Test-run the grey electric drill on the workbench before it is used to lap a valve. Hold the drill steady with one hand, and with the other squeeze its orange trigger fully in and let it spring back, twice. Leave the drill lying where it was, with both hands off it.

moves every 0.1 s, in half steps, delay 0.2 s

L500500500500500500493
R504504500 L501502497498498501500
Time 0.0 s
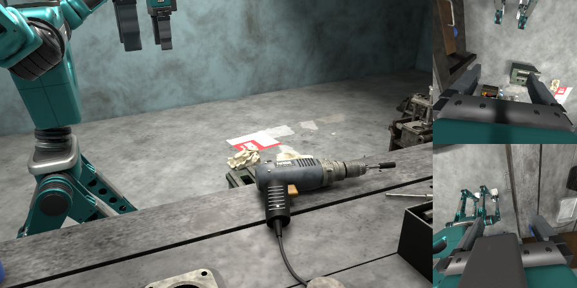C525 R460527418500600500531500405094e411488364 L461542502500600500468500595094e430491568

R511508499 L502504495495498503500
R524518500499502498500 L506508489488496503500
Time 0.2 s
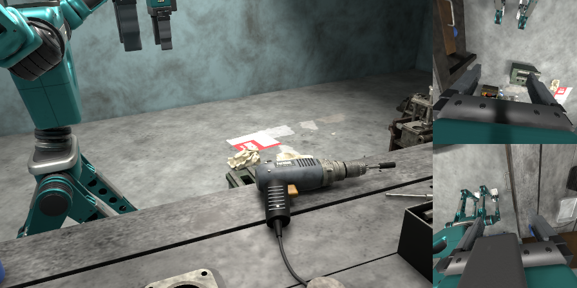C525 R460528418500600500531500405094e412488364 L461542501500600499468500595087e430491568

R539526499498504496500 L509512481483492506500
R553536500498504496500 L510516475477488508500
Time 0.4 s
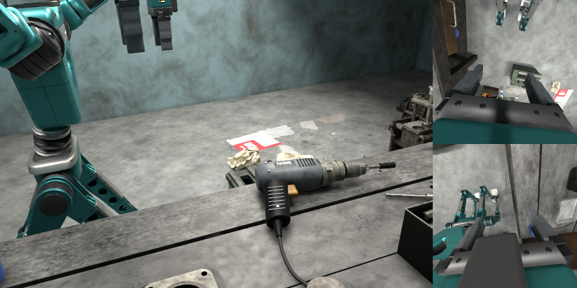C525 R463529418500600500531500405094e413488365 L462543500498600495467504594087e430492569

R565546498497504495500 L513520472471486509500
R572552497497504495500e543490515 L514520469469484510500
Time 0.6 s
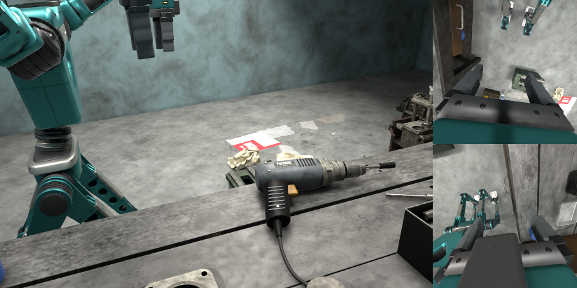C525 R468533418502600499529499404094e417488365 L463545497496599487462510592087e431495570

R573554496497506495500e544488519 L516520468469484510500
R573554496495506494500e550492521 L515520466469484510500
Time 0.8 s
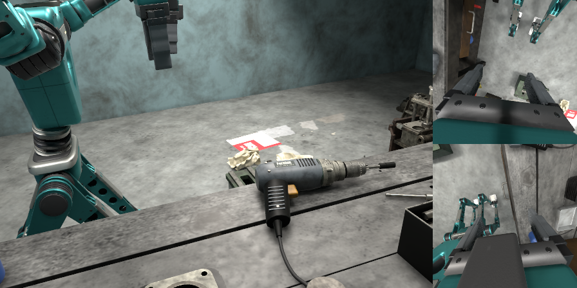C525 R476539417503600498528497404094e422487367 L464547494493597475456519588087e433500572

R574554498497506493500e552496522 L516520468469484510500
R577552499497506493500 L516518468469486510500
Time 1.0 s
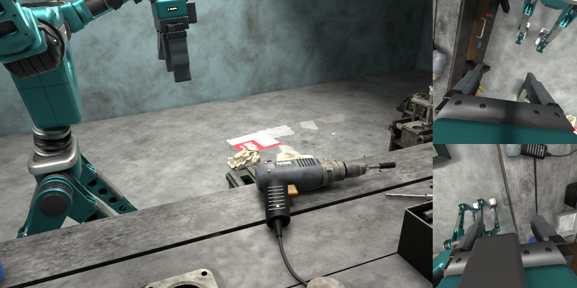C525 R484545417505600496525495403094e427486369 L466550490491593464450528582087e434504573

R576552497497504493500 L516518468469486510500
R576554497497504495500 L514518469469484510500
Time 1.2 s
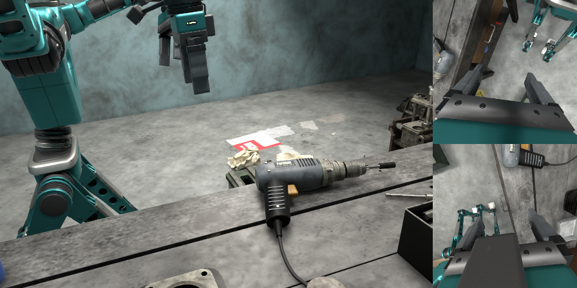C525 R493551417507600495523493403094e434485372 L468552487490587452444535576087e434509575

R574554498497506495500 L514518469469484510500
R575552500497506493500 L516516468469486510500
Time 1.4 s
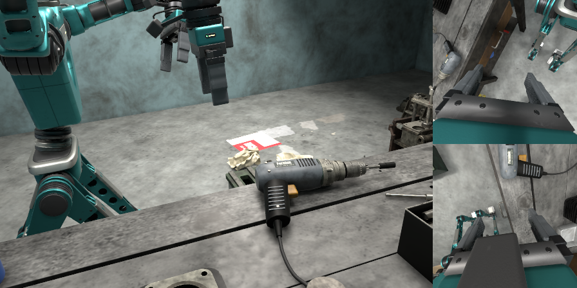C525 R501557416509599493521492403094e440486375 L470554483490581442438541567087e435515577

R577552499497506493500 L519516469468484511500
R576552497498504492500 L517516470468484511500
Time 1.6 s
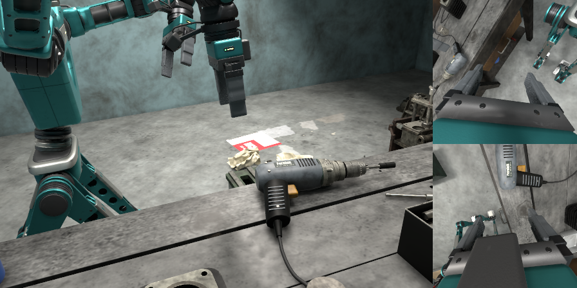C525 R509563416510599492519490402094e447486379 L471556480490573432433546559087e435521577

R576552497498504492500 L518516472469486510500
R575552500497506493500 L518516472471486509500
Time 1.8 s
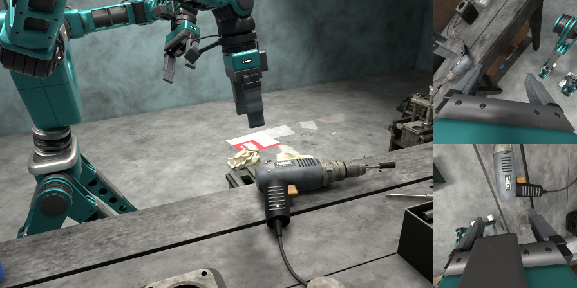C525 R517569416512599491517489402094e453488383 L473557476492564423428549548087e435527578

R575552500497506495500 L518516472469484510500
R566546500497504495500 L517514474471484509500e495550498
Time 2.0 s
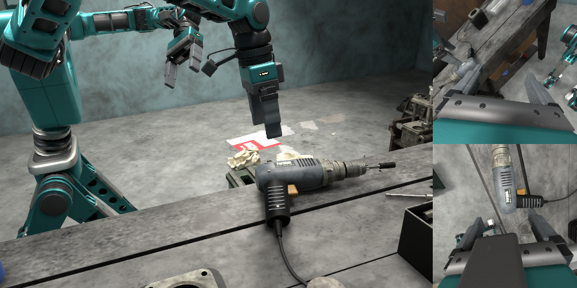C525 R526575415514598489514487402094e459491388 L475559473494554416424551539087e435533578

R555538499497504495500 L516512477475488507500
R542526500 L509510482481492507500
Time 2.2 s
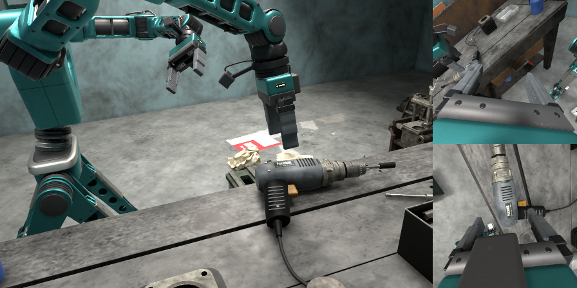C525 R533581415515598488512486402094e465495393 L477561470498544410420552528087e434539578

R529518500500502496500 L506508489488494503500
R514508502 L504502494494496501500
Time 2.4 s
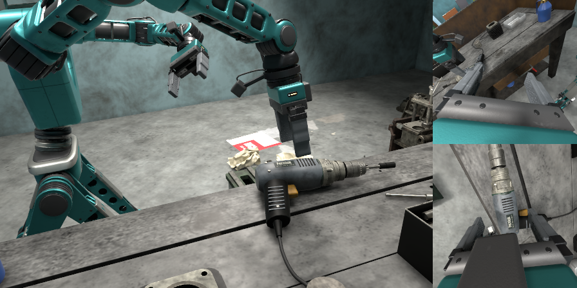C525 R538584415517598487511485402094e468497396 L479562468499537407417552521087e434544577

R505502502
hold
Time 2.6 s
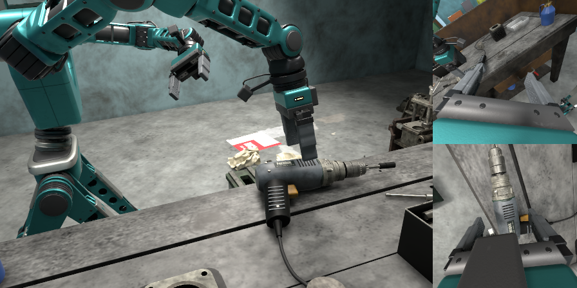C525 R540585415518597487510485402094e469498396 L479562467501535406417552519087e433546577

hold
R499500498500500500492
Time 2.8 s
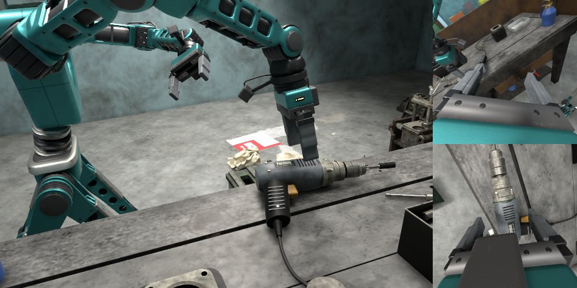C525 R540585415518597487510485402094e469498397 L479562467501535406417552518087e433546577

R498510496
R497522493
R498540490499502503500
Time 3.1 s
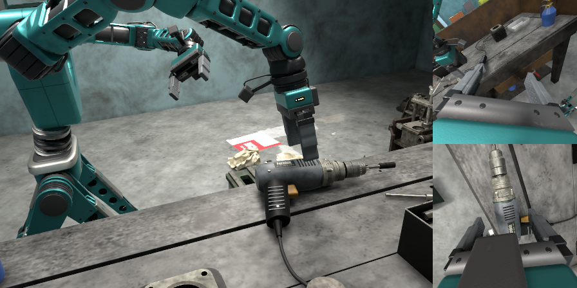C525 R540586415518597487510485402092e469499396 L479562467501535406417552519087e433546577

R502552490
R505554491
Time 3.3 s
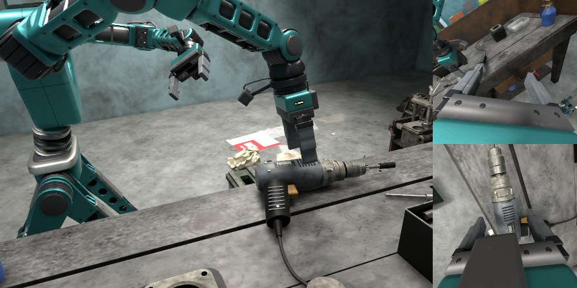C525 R539589414518598487510485402086e470501397 L479562467501535406417552519087e433546577

R507548492
R506532495
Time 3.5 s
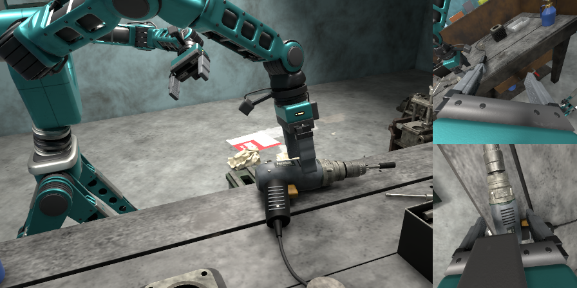C525 R540596413517598486509484402086e472504397 L479562467501535406417552519087e433546577

R504518498
hold
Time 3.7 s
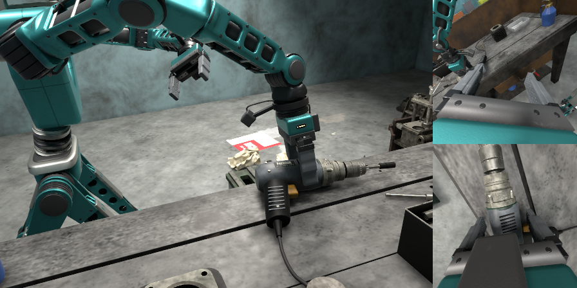C525 R540600412517598486509484402086e473506398 L479562467501535406417552519087e433546577

hold
R500500500500500500460
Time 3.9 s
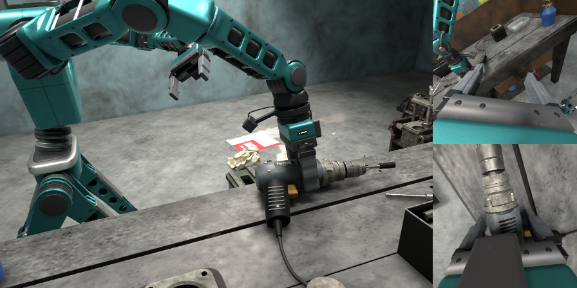C525 R540601412517598486510484402086e474507398 L479562467501535406417552519087e433546577

R500500500500500500460
R500500500500500500460
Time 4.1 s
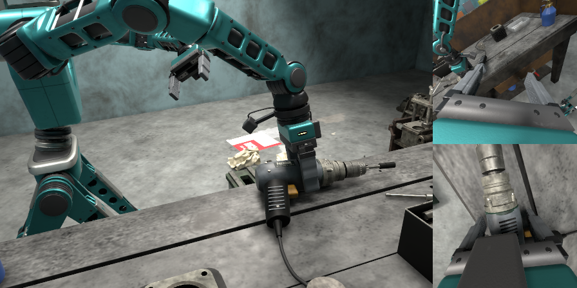C525 R541601412517598486509484402086e474507398 L479562467501535406417552519087e433546577

R500500500500500500460
R500500500500500500460
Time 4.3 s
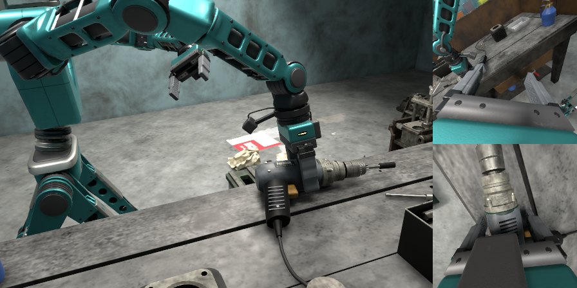C525 R541601412517598486509484402075e474507398 L479562467501535406417552519087e433546577

R500500500500500500460
R502500499500500500490
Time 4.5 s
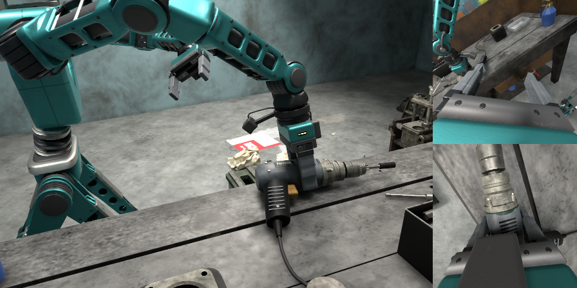C525 R541601412517598486510485402064e474507398 L479562467501535406417552519087e433546577

R502500499500500500490
R502500499499500498490
hold
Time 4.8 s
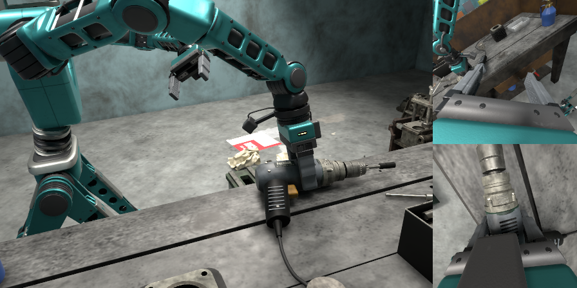C525 R541601412517598486509485402064e474507398 L479562467501535406417552519087e433546577

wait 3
R503494501 L503502496496498502500
R504488505500500500500 L503502492493496503500
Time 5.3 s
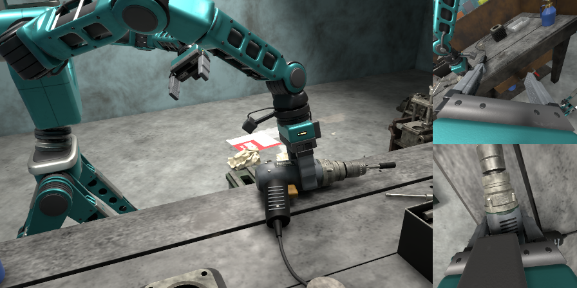C525 R541601412517598486509485402064e474507398 L479562467501534406417552518087e433546577

R506472513502498499500 L506504489487494506500
R507452525504496498500 L508504483483492506500
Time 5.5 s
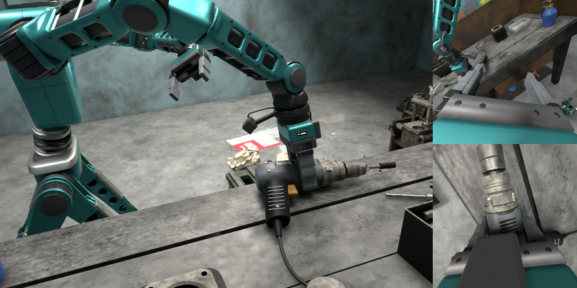C525 R541601412517598486509485402064e474507398 L480563467502532405416552516087e433547577

R503430540510496498500 L511506477477490508500
R497412550515492499500 L514508474474488510500
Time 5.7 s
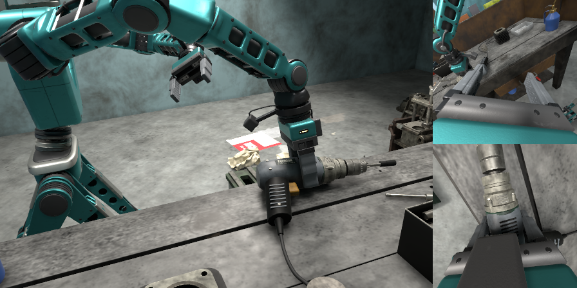C525 R542597414517598489511487401064e473505398 L481563465504526404414550510087e433551576

R489408556522488499500 L514510474471486509500
R480412560526486499500 L514508474471484509500
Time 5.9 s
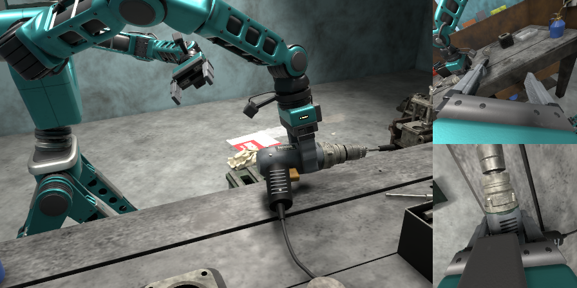C525 R541589420517598495513493401064e471502397 L482564462507517402412547502087e431558573

R467418562527486501500 L515510475471484509500
R459422559529486500500 L515510475471486509500
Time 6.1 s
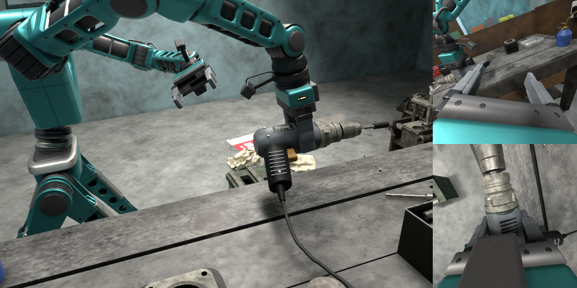C525 R539581426518598506519503402064e468499393 L484565459513506401410543491087e429565569

R452428553530484499500 L515508475471486509500
R447432547530484499500 L515508475471484509500
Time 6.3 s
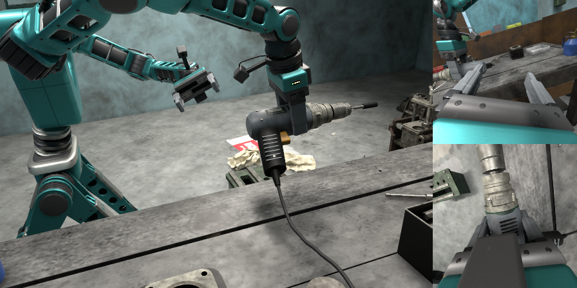C525 R535573433517597518524514404064e464498389 L486567456518496402410539482087e426573564

R442436541529484500500 L514508474472486511500
R437438536529484500500 L516508473474488510500
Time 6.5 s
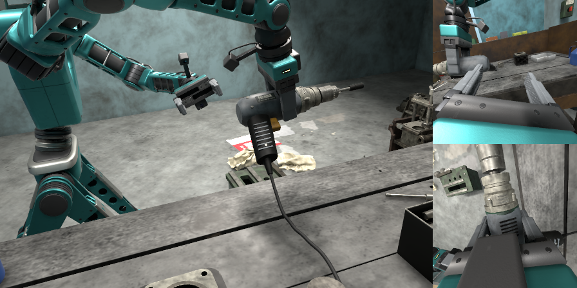C525 R530566438516594531530525408064e460498383 L488567453524486404410533473087e423581558

R435442526530484499500 L518502467479488508500
R433444518531486501500 L517496461485490505500
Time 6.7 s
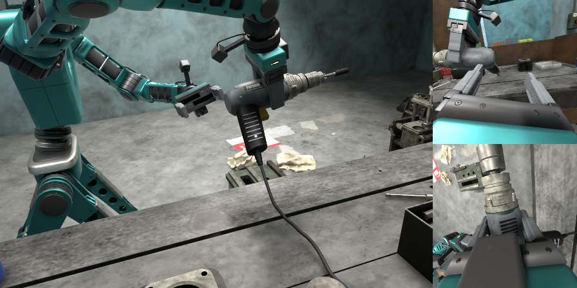C525 R523561442514590542536535413064e456500377 L490568450529477407410526466087e419586550

R438452509527488501500 L515492457490496502500
R449458504522488501500 L514490460496498502500
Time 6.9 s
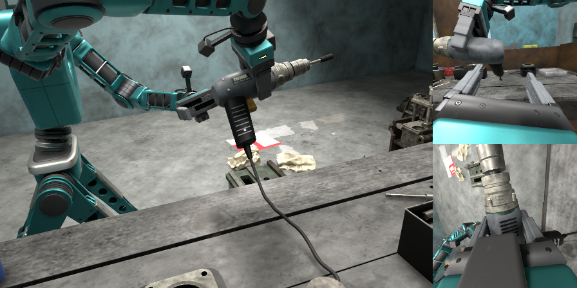C525 R516555444511584553540545420064e451504371 L492568446533472410411522461087e418588543

R463470502516492501500 L511490471
R477478502511496499500 L505492482
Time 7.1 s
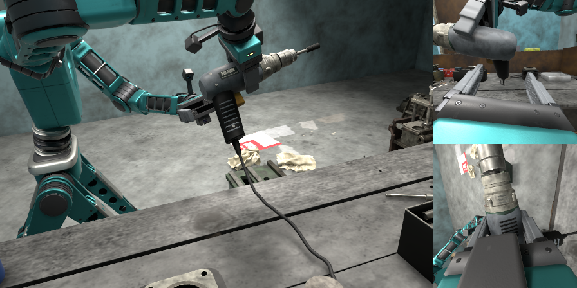C525 R510552445509580560544551426064e447508367 L494567441534471410411520460087e419588538

R487486501 L503496492
hold
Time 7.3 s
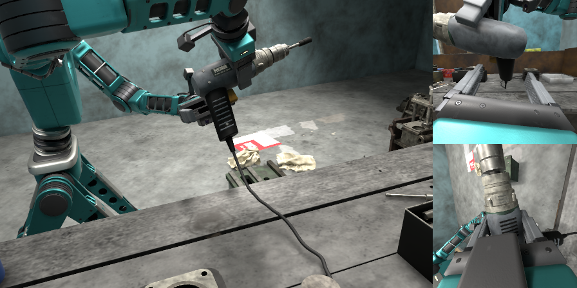C525 R507550445508577563545554429064e445510365 L495566439534471411411520460087e420587536

hold
hold
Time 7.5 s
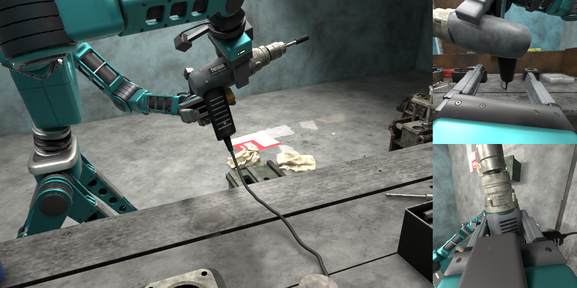C525 R507550445508577564545554429064e444511365 L495566438534471410411520460087e420587536

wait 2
L497498504
R497490499
hold
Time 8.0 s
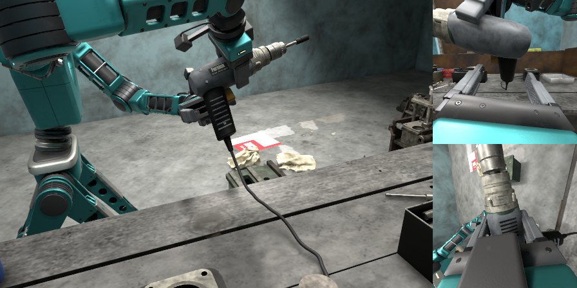C525 R507550445508577564545554429064e445511365 L495566438534471410411520460087e420587536

hold
hold
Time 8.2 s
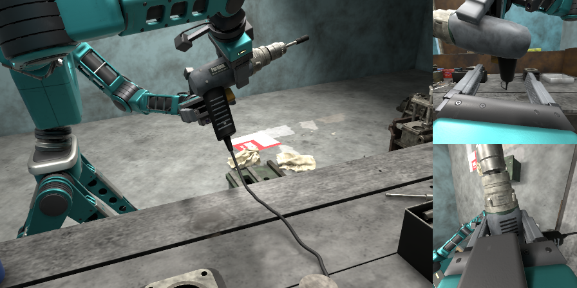C525 R507549445508577564545554429064e445511365 L495566439534471410411520460087e420587536

Le505496506
Le513490514
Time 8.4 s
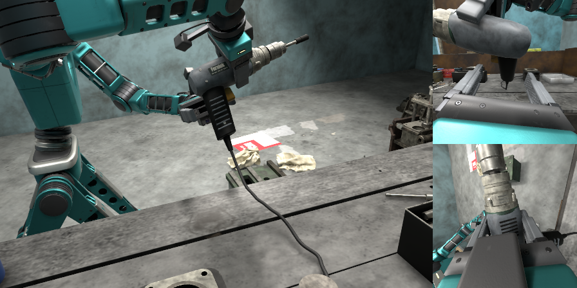C525 R507549445508577564545554429064e444511365 L495566439534471410411520460087e420587536

Le515486517
Le517484517
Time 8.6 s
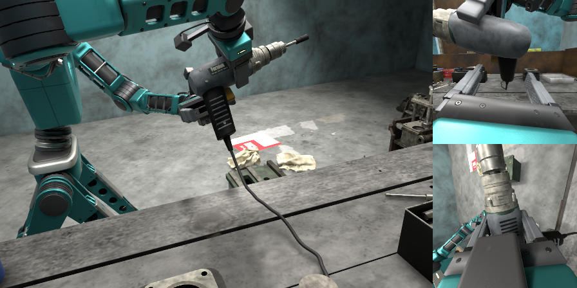C525 R507550445508577564545554429064e444511365 L495566439534471411411520460087e421586538

Le516484515
Le516484515
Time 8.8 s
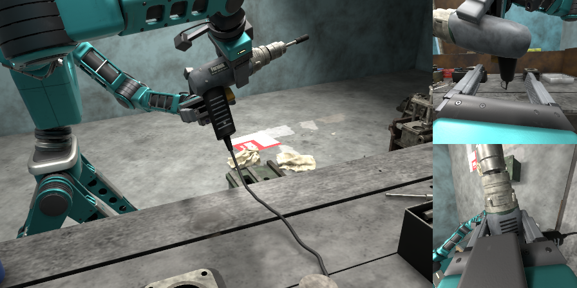C525 R507549445508577564545554429064e444511365 L495566439534471410411520460087e423584539

L500498496
L502494486497500499500
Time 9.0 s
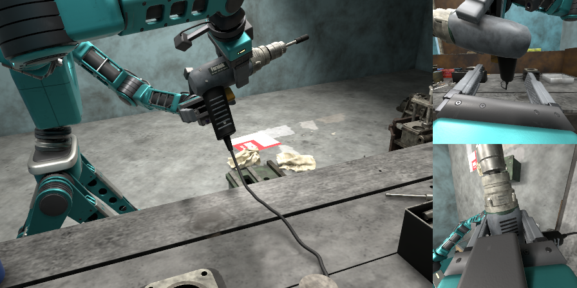C525 R507549445508577564545554429064e444510365 L495566439534471411411520460087e425582541

L507490472
L511488466499500498500
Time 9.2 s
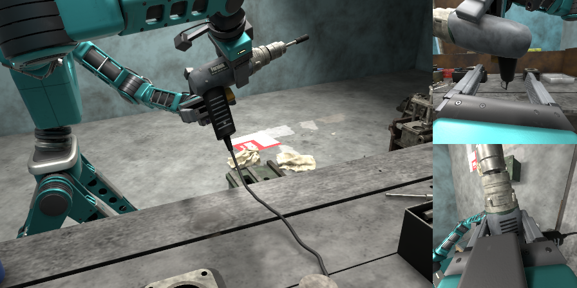C525 R507549445508577564545554429064e444511365 L495566437534470411411520459087e425582540

L512484464
L512484464
